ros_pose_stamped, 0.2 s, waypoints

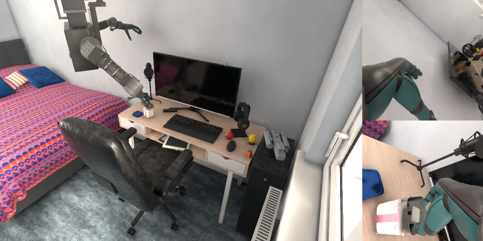R 407 -66 122, 44 -18 -88, 44 90 4, 28, tips 14 18 124, 15 76 125, 6 45 63, -10 43 55. L 440 321 605, 54 -13 -83, -64 57 -51, 96, tips 15 12 123, 21 -106 124, 4 -106 125, -13 -107 122. Base. Camera -11 -1678 1023, 35 76 -55, 91 -41 1
right_pose: {position: {x: 0.4074, y: -0.0657, z: 0.1221}, orientation: {x: 0.222, y: 0.943, z: -0.038, w: 0.244}}
right_gripper: {position: 0.0277}
right_thumb: {thumb_x: 0.0141, thumb_y: 0.0176, thumb_z: 0.1241}
right_index: {index_x: 0.0146, index_y: 0.0758, index_z: 0.1253}
right_middle: {middle_x: 0.0063, middle_y: 0.0448, middle_z: 0.0629}
right_ring: {ring_x: -0.0099, ring_y: 0.0428, ring_z: 0.0552}
left_pose: {position: {x: 0.4401, y: 0.3205, z: 0.6047}, orientation: {x: -0.425, y: 0.857, z: -0.186, w: 0.225}}
left_gripper: {position: 0.0960}
left_thumb: {thumb_x: 0.0150, thumb_y: 0.0120, thumb_z: 0.1231}
left_index: {index_x: 0.0211, index_y: -0.1057, index_z: 0.1242}
left_middle: {middle_x: 0.0040, middle_y: -0.1062, middle_z: 0.1253}
left_ring: {ring_x: -0.0126, ring_y: -0.1069, ring_z: 0.1215}
base: {forward: 0.0000, left: 0.0000, turn_left: 0.000}

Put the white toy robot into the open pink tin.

right_pose: {position: {x: 0.4039, y: -0.0618, z: 0.1559}, orientation: {x: 0.223, y: 0.943, z: -0.038, w: 0.245}}
right_gripper: {position: 0.0260}
right_thumb: {thumb_x: 0.0141, thumb_y: 0.0186, thumb_z: 0.1241}
right_index: {index_x: 0.0146, index_y: 0.0728, index_z: 0.1253}
right_middle: {middle_x: 0.0063, middle_y: 0.0438, middle_z: 0.0649}
right_ring: {ring_x: -0.0099, ring_y: 0.0418, ring_z: 0.0572}
left_pose: {position: {x: 0.4403, y: 0.3211, z: 0.6049}, orientation: {x: -0.424, y: 0.857, z: -0.185, w: 0.226}}
left_thumb: {thumb_x: 0.0150, thumb_y: 0.0119, thumb_z: 0.1231}
left_index: {index_x: 0.0211, index_y: -0.1056, index_z: 0.1242}
base: {forward: -0.0002, left: 0.0004, turn_left: 0.000}
